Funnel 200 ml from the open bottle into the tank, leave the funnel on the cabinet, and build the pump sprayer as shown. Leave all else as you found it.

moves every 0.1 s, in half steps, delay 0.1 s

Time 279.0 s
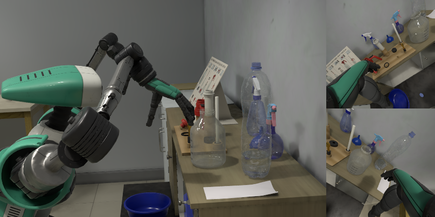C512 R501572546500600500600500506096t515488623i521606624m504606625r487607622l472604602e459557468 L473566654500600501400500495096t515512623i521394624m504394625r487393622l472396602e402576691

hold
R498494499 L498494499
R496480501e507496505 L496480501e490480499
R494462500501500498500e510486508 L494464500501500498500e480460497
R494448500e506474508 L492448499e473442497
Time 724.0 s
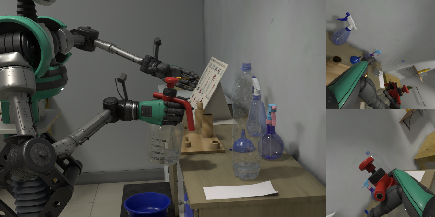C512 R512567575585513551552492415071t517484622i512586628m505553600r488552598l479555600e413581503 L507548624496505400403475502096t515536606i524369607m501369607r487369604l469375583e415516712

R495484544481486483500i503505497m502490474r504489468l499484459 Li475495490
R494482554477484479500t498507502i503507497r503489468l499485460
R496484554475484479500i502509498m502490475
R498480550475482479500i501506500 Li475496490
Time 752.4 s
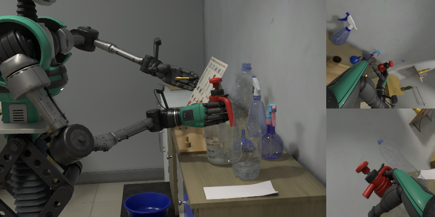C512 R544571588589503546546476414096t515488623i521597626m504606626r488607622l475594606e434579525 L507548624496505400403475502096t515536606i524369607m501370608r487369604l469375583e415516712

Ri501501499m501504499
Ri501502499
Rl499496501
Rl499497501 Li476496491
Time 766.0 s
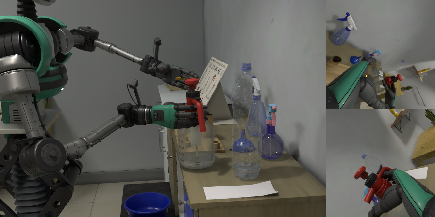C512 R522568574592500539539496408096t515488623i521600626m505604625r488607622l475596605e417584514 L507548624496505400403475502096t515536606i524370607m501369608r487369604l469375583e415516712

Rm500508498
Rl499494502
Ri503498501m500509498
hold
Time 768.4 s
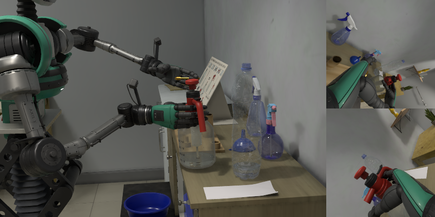C512 R522568574592500539539496408096t515488623i521597626m504605626r488607622l475596605e417584514 L507548624496505400403475502096t515536606i524370607m501369607r487369604l469375583e415516712

Rm499509497
Ri504496501
Rm499510497 Li476496491m522513505
hold
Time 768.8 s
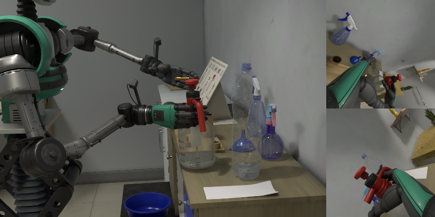C512 R522568574592500539539496408096t515488623i521596626m504605626r488607622l475595605e417584514 L507548624496505400403475502096t515536606i524370607m501369608r487369604l469375583e415516712

Ri503496501
Ri503496501m499511496 Lm522513504
Rl498494502
hold
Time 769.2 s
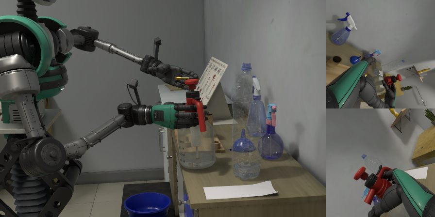C512 R522568574592500539539496408096t515488623i521596627m504605625r488607622l476595605e417584514 L507548624496505400403475502096t515536606i524370607m501370608r487369604l469375583e415516712

Rm500512496
Ri503497501
hold
Rm500513497 Lm522511504
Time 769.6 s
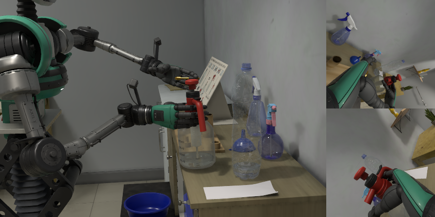C512 R522568574592500539539496408096t515488623i521597626m504605625r488607622l476596605e417584514 L507548624496505400403475502096t515536606i524370607m501370608r487369604l469375583e415516712

hold
Ri503496501
Ri503497501m500512496
hold
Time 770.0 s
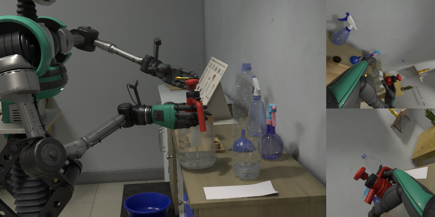C512 R522568574592499539539496408096t515488623i521597626m504606626r488607622l476596605e417584514 L507548624496505400403475502096t515536606i524370607m501370608r487369604l469375583e415516712

hold
Ri503496501
hold
hold
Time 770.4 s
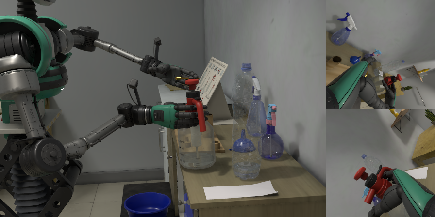C512 R522568574592500539539496408096t515488623i521599626m504606626r488607622l476596605e417584514 L507548624496505400403475502096t515536606i524370607m501370608r487369604l469375583e415516712

Lm523510505
hold
Ri502497501l497494503
Lm523512504
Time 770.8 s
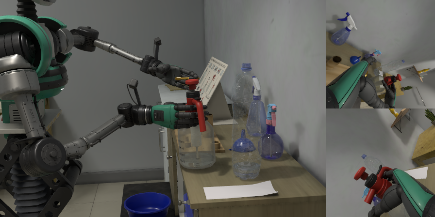C512 R522568574592499539539496408096t515488623i521598626m504606626r488607622l476596605e417584514 L507548624496505400403475502096t515536606i524370607m501368608r487369604l469375583e415516712

Ri503498500
Ri503499500m501511496 Lm522513504
Ri503500500
Ri503498501
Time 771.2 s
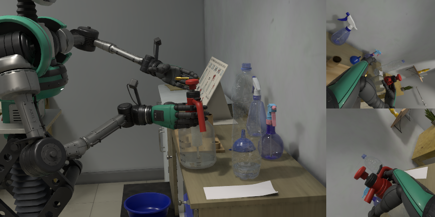C512 R522568574592500539539496408096t515488623i521599626m503608625r488607622l475597605e417584514 L507548624496505400403475502096t515536606i524370607m501369608r487369604l469375583e415516712

hold
Rm502509496
Ri503498500
hold
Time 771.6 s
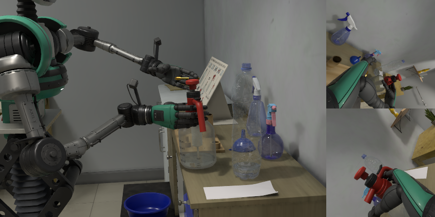C512 R522568574592500539539496408096t515488623i521600626m504606625r488607622l475597605e417584514 L507548624496505400403475502096t515536606i524371607m501370608r487369604l469375583e415516712

Ri503498500
Ri503498501m502510497 Lm522512503
Ri503497501
Ri503496501m502509498
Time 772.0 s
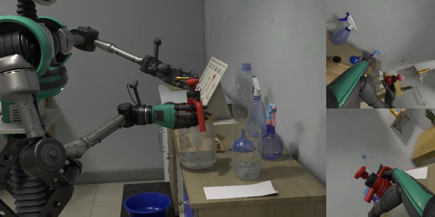C512 R522568574592500539539496408096t515488623i521600626m504607624r488607622l476597605e417584514 L507548624496505400403475502096t515536606i524370607m501370608r487369604l469375583e415516712

hold
hold
Ri503497501 Lm522510504
Rl498493502
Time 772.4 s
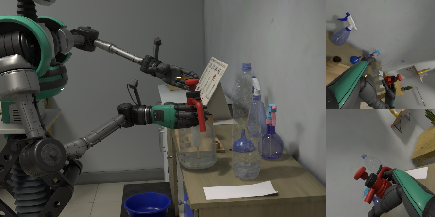C512 R522568574592500539539496408096t515488623i521597626m504607625r488607622l476597605e417584514 L507548624496505400403475502096t515536606i524370607m501370608r487369604l469375583e415516712

Ri503497501
Li476495490
Rl497493503
hold
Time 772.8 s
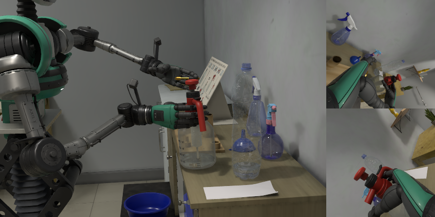C512 R522568574592500539539496408096t515488623i521597626m504607625r488607622l476597605e417584514 L507548624496505400403475502096t515536606i524370607m501370608r487369604l469375583e415516712

Rl497493503
Rm501509498
Ri502497501
hold
